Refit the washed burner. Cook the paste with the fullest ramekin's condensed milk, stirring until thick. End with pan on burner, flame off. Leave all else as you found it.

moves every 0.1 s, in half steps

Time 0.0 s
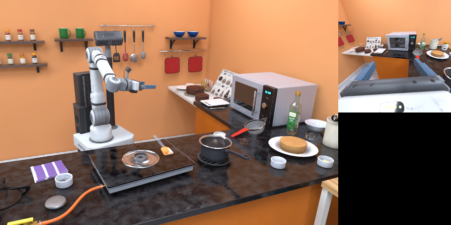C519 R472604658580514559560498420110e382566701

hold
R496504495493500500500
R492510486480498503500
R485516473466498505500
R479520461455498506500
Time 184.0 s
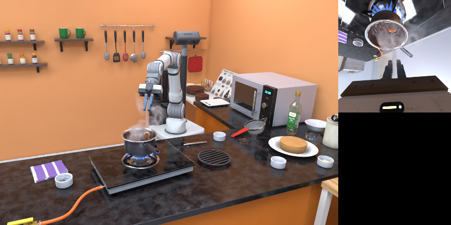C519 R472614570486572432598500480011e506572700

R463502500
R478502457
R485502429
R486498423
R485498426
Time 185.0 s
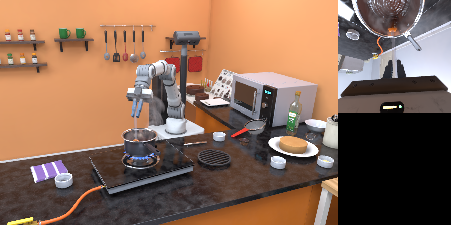C519 R462614546486573433598500480011e497587674

hold
hold
hold
hold
hold
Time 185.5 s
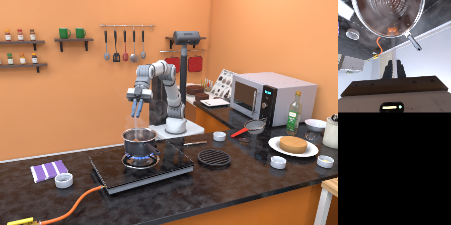C519 R462614546486572432598500480011e497586674

hold
hold
hold
hold
R530498510
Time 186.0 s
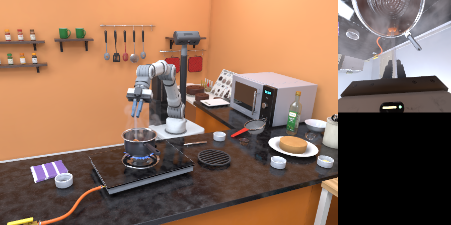C519 R462614546486572432598500480011e497586674

R558498524
R564496553
R546500576
R519500590
R499500593
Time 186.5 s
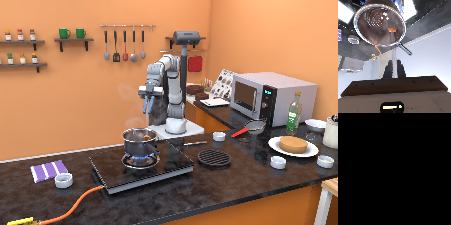C519 R475614561485572432598501480011e505575692

R473500577
R453500554
R440502517
R434500484
R440500450
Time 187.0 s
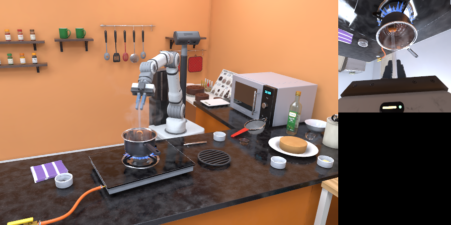C519 R462614571486572432598500480011e503572699

R454500424
R478500409
R500498408
R529498424
R550498446
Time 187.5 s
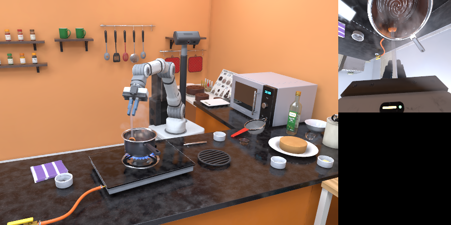C519 R459614549486573433598500480011e496585677

R561498482
R563498515
R558496552
R546498576
R522500591
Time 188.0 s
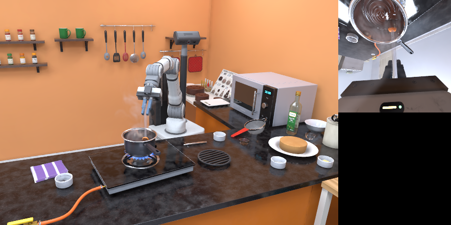C519 R474614556485572432598501479011e504577687

R499500593
R473500577
R453500554
R439502518
R434500484
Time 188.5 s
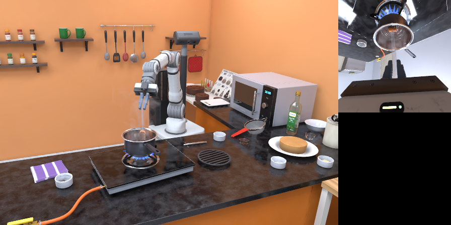C519 R466614573486572432598500480011e504571701

R442500448
R454500424
R478500409
R500498408
R529498424
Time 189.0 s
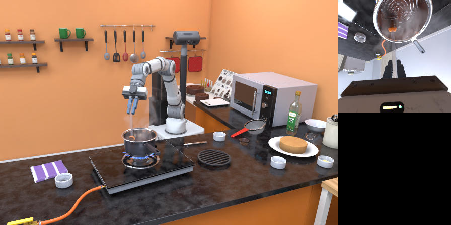C519 R456614553486573433598500480011e496583680

R548498447
R561498482
R565498514
R558496552
R545498578
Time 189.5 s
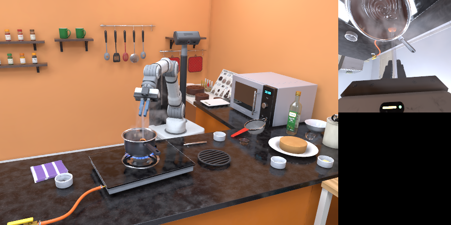C519 R472614551485572432598501479011e502580682

R523500592
R500500592
R471500576
R456500552
R464502502
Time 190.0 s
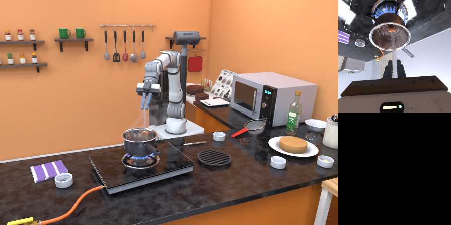C519 R470614572486572432598500480011e505571702

R478500457
R485502429
R484500425
R484498425
R485498426
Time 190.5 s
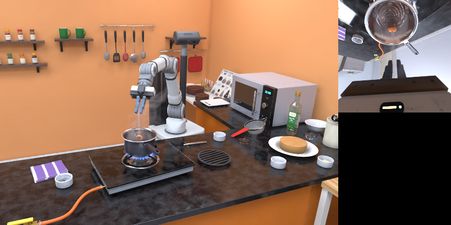C519 R464614556486573433598500480011e500579684

R488498439
R492498456
R496498478
hold
R500498500
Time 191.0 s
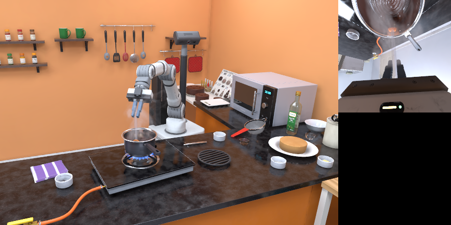C519 R463614546486572433598500480011e497586674

hold
hold
hold
hold
hold
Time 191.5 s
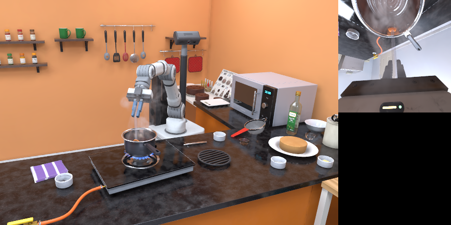C519 R463614546486572432598500480011e497586674

hold
hold
hold
hold
hold
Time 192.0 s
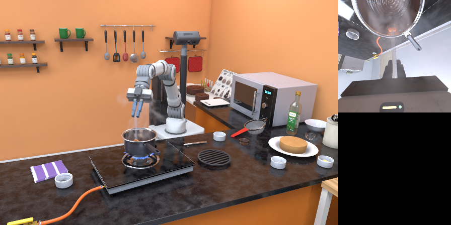C519 R463614546486572432598500480011e497586674

hold
hold
hold
hold
hold
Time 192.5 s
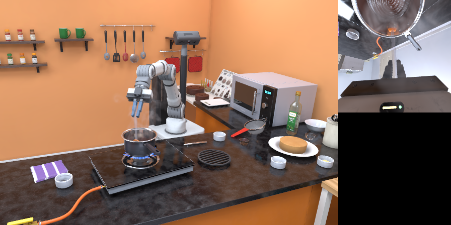C519 R463614546486572432598500480011e497586674

hold
R502492509
R503484518
R505476526
R505472531
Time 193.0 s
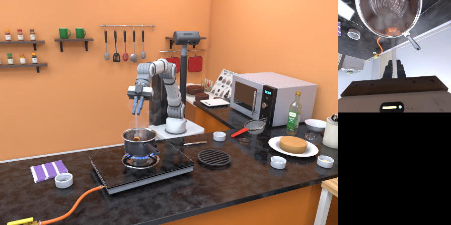C519 R463611549486572432598500480011e498584677

R506470535
R507468537
R507470532
R506474528
R504482522
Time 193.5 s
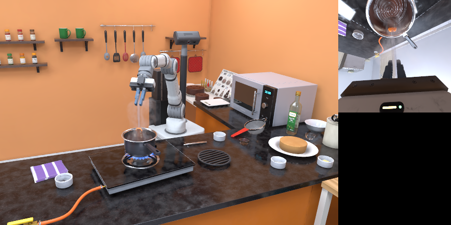C519 R465603558486572432598500480011e500579685

R503488515
R502492506
hold
hold
hold
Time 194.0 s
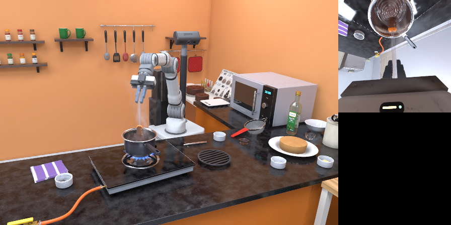C519 R465602560486572432598500480011e501578687

hold
hold
hold
R498472501
R502444506500500497500
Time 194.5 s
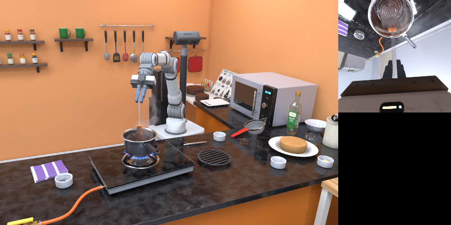C519 R465600559486572432598500480011e501578686

R510434527504504489500
R520444550507508480500
R529476573507516470500
R535514591508522460500
R542536601506528454500
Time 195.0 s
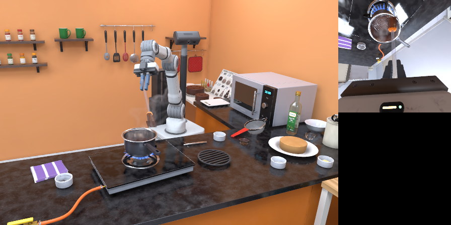C519 R471591575495578437593480468011e503573696

R544544600506532451500
R543546592505534449500
R540544585505536449500
R537544577503538450500
R533544568503540450500
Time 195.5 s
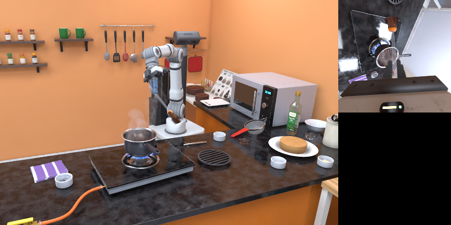C519 R483603599511578438558444441011e511566722

R528546559504540452500
R524546549504540452500
R519550543506540451500
R516554535507540452500
R511556529508542454500
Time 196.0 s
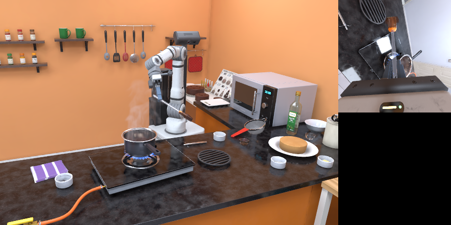C519 R489616612521573435502433426011e516566735

R508560524511542454500
R501564519513540453500
R496566515513542453500
R494568512514542455500
R493570510515542457500
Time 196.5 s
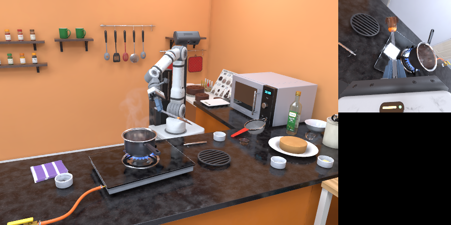C519 R490634618526570433446453430011e517566736

R488574507516544458500
R488576507518544460500
R485584506518544460500
R484592505517542463500
R485596503514530472500
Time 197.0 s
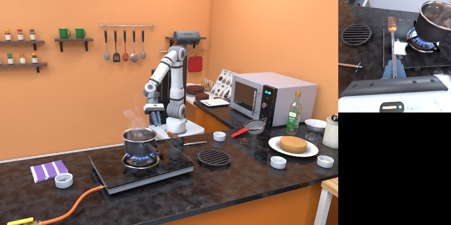C519 R486656620525571434410491457011e512566727

R492592503508518484500
R497576502502508493500
R500552500
R500526500
hold
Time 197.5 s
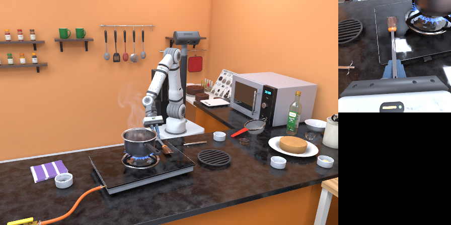C519 R485674620525572435407500464011e505568717

hold
hold
hold
hold
hold
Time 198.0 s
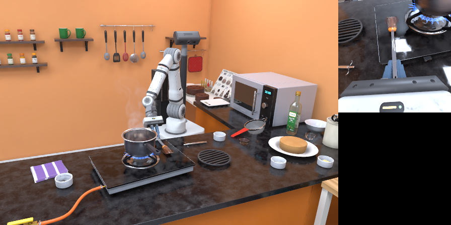C519 R485674620525572435407500464011e505568717

R500500500
R500504500
R500508500
R500508500
R500508500
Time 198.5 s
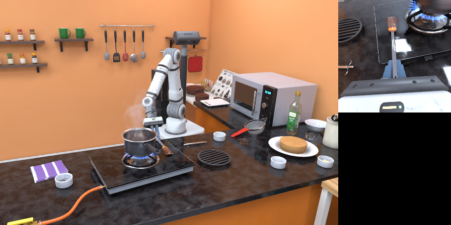C519 R485675620525572435407500464011e505568716

R500508500
R500508500
R500500500
hold
hold
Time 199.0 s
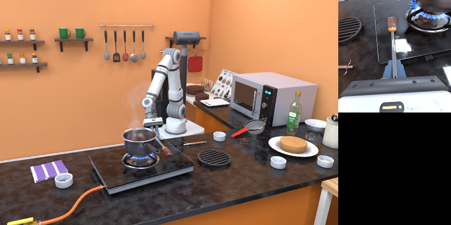C519 R485676620525572435407500464011e505568715

hold
hold
hold
R500500500500500500515
hold
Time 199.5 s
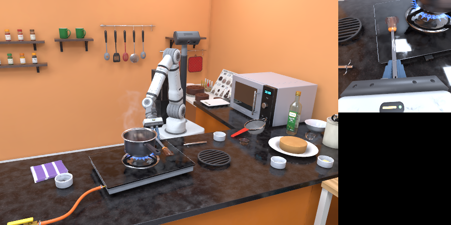C519 R485676620525572435407500464011e505568715

hold
hold
hold
hold
hold
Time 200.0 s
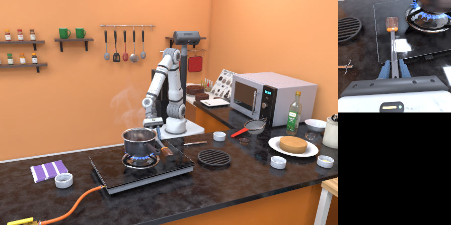C519 R485676620525572435407500464026e505568715

R493484515
R488466531
R487458539
R488462538500496503500
R491476534496484508500
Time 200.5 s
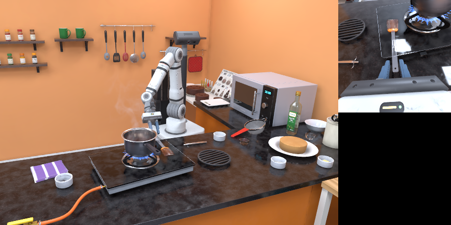C519 R482668627525571435407499463026e509566724

R494490529491472514500
R495504516485464521500
R493512508482462523500
R491514504481460524500
R492514503477458527500
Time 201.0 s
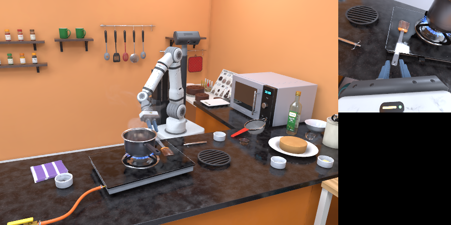C519 R480669632534568434426476437026e507567723

R491512504473458527500
R491510504470458530500
R488508504467458532500
R484508502464460532500
R471504491461464534500
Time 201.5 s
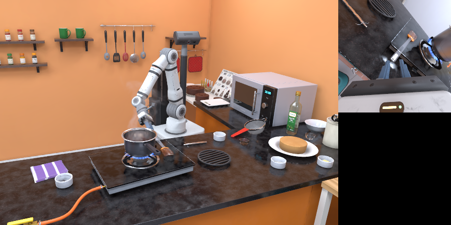C519 R477671633543558430465439428026e499568717

R455502479460466537500
R433500463460470540500
R416500447460474540500
R417506442461478538500
R432516441466482535500
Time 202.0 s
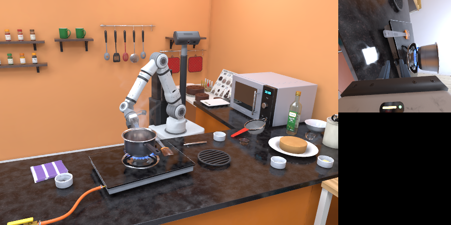C519 R459672622544546423509412454026e482575706

R468528449479490523500
R499534461
R509522478
hold
hold
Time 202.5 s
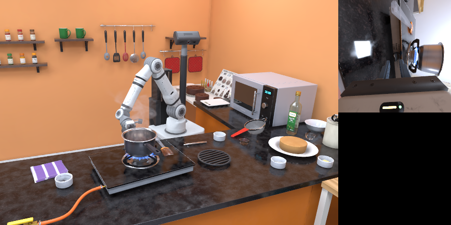C519 R456678614543543421520410462026e475580699

hold
R502500499500500500491
R502502496
R505504494
R506504491
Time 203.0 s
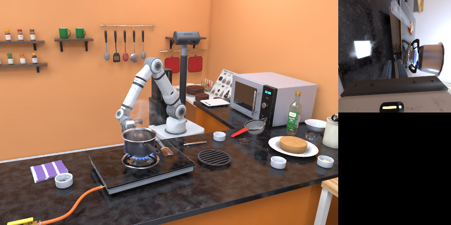C519 R456679613543543421520410462017e475581698

R507504492
R506506491
R506506491
R506506491
R504504492
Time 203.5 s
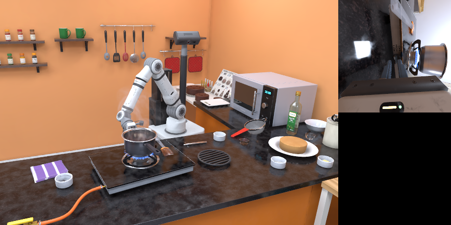C519 R458680610543543421520410462017e475581696

R504504492
R506504491
R506504491
R504504492
R504504492
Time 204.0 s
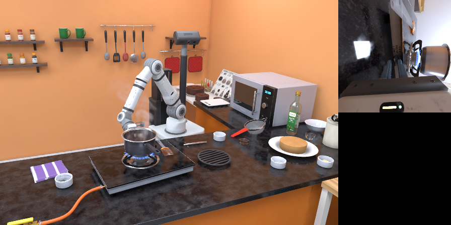C519 R459681608543543421520410462017e475582695

R504504495
R502502496
hold
R502500499
hold
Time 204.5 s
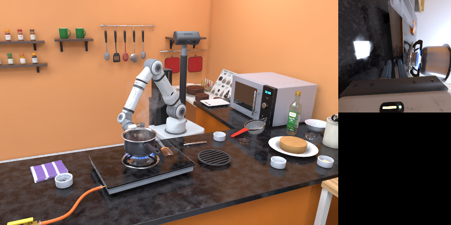C519 R460682607543543421520410462017e475582694

hold
R500500500500500500497
hold
hold
R500500500500500500497
